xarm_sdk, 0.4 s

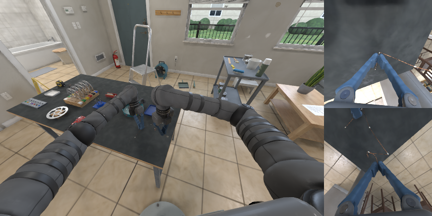R 452 -69 130, 1 1 -100, 47 -88 0, 0. L 587 59 26, -33 -13 -93, -64 -69 33, 0. Camera 102 -12 633, 73 -11 -67, -15 -99 0
right.set_servo_cartesian([452.1, -68.8, 129.7, -179.8, -0.9, 27.8])
right.set_gripper_position(0)
left.set_servo_cartesian([587.4, 59.1, 25.6, 160.7, 8.2, -45.8])
left.set_gripper_position(0)

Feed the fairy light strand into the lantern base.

right.set_servo_cartesian([445.7, -85.3, 114.1, -179.8, 1.8, 34.5])
left.set_servo_cartesian([591.7, 62.3, 53.4, 167.0, 5.3, -54.4])
left.set_gripper_position(4)
